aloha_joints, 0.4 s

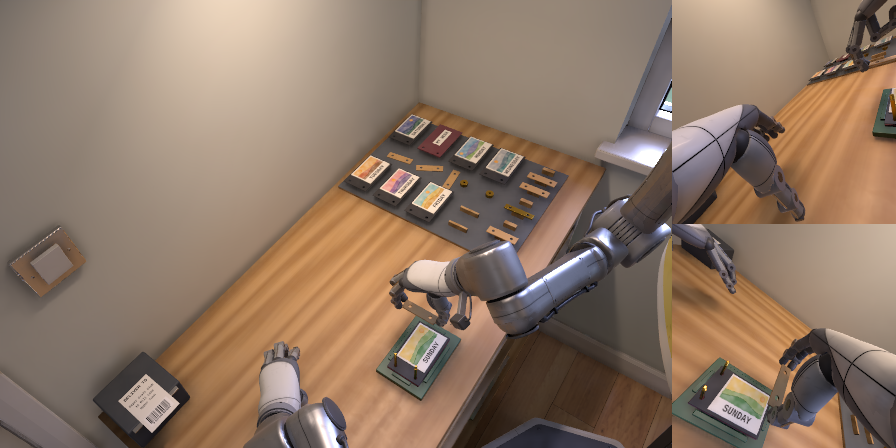R joints 1 15 -52 119 -26 -95 68, 434 -105 102, 2 -1 -100, 95 -32 2, 67, tips 12 9 134, 26 91 135, 7 92 135, -10 45 64. L joints 29 37 -51 93 71 -31 -21, 610 87 66, 5 -33 -94, -53 79 -31, 104, tips 9 10 133, 25 -112 135, 6 -113 135, -11 -113 131. Torso joints 905. Base. Camera 342 416 956, 28 -60 -75, -94 -33 -9
[0.509, 0.654, -0.890, 1.620, 1.236, -0.544, -0.361, 1.00, 0.009, 0.010, 0.133, 0.025, -0.112, 0.135, 0.006, -0.113, 0.135, -0.011, -0.113, 0.131, 0.026, 0.261, -0.911, 2.076, -0.459, -1.657, 1.179, 0.64, 0.012, 0.009, 0.134, 0.026, 0.091, 0.135, 0.007, 0.092, 0.135, -0.010, 0.045, 0.064, 0.905, 0.000, 0.000, 0.000]

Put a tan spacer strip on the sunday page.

[0.509, 0.653, -0.890, 1.619, 1.236, -0.544, -0.361, 1.00, 0.009, 0.010, 0.133, 0.025, -0.112, 0.135, 0.006, -0.113, 0.135, -0.011, -0.113, 0.131, 0.068, 0.133, -0.991, 1.959, -0.525, -1.691, 1.221, 0.50, 0.011, 0.015, 0.134, 0.025, 0.089, 0.135, 0.007, 0.090, 0.135, -0.010, 0.045, 0.064, 0.905, 0.000, 0.000, 0.000]
